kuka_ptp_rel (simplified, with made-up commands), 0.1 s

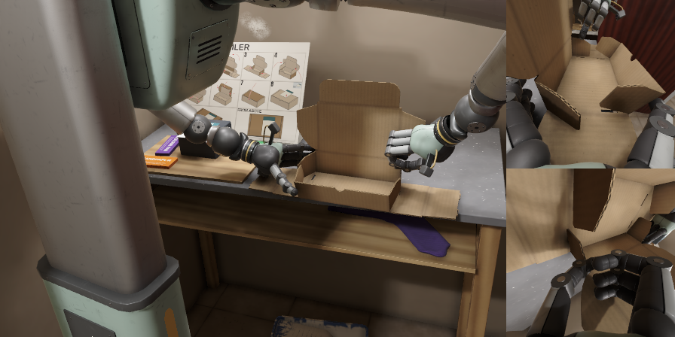R joints 59 71 -99 93 -22 22 7, 494 -296 71, 27 65 -71, -35 75 56, 0, tips 0 2 144, 23 11 109, 0 11 108, -23 11 108. L joints 48 29 -109 79 12 24 138, 441 -93 36, 10 -96 -27, -99 -11 0, 126, tips 0 95 131, 23 -94 134, 0 -92 136, -23 -93 135. Torso joints 840. Base. Camera -510 -555 594, 75 49 -45, 51 -86 -9

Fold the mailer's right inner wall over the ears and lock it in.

R: GRIP(21.3)
L: PTP_REL {A1 0.01, A2 -0.02, A3 0.02, A4 -0.07, A5 -0.02, A6 0.05, A7 0.02}
L: SET_middle({middle_x 0.0, middle_y 2.0, middle_z 1.6})
